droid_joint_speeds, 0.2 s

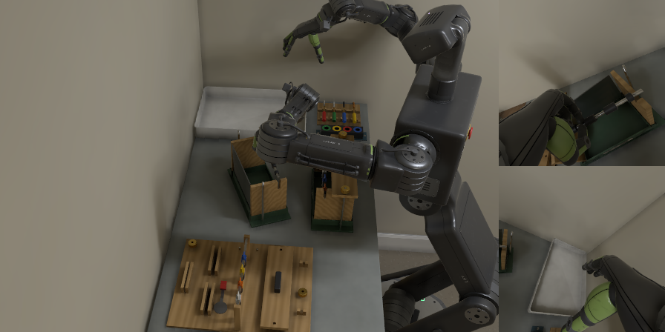R joints 87 58 -57 117 -109 96 -129, 470 -248 329, 0 0 -100, 100 1 0, 96, tips 15 -12 123, 21 106 124, 4 106 125, -13 107 122, -28 104 102. L joints 98 16 -104 106 66 -101 130, 465 56 163, 0 0 -100, -75 -66 0, 0, tips 18 -36 106, 19 -52 107, 6 -44 65, -10 -42 57, -22 -42 52. Torso joints 449. Base. Camera -61 1376 1390, 30 -68 -67, -92 -40 -1

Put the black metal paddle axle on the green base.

[0.00, 0.00, 0.00, 0.00, 0.00, 0.00, 0.00, 0.00, 0.000, 0.000, 0.000, 0.000, 0.000, 0.000, 0.000, 0.000, 0.000, 0.000, 0.000, 0.000, 0.000, 0.000, 0.000, 0.07, -0.17, -0.20, -0.23, 0.20, 0.05, 0.10, 1.00, 0.000, 0.000, 0.000, 0.000, 0.000, 0.000, 0.000, 0.000, 0.000, 0.000, 0.000, 0.000, 0.000, 0.000, 0.000, -0.001, 0.000, 0.000, 0.00]
